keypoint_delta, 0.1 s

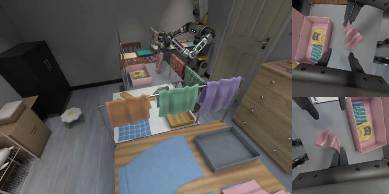R 123 540 1510, -21 93 -29, -95 -26 -16, 2. L 148 520 1403, -35 88 33, 93 29 21, 54. Base. Camera 1583, -4 64 77, 100 6 0

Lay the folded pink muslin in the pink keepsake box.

R499500500506501500496500503 L501500498494494509506499508 B500500500
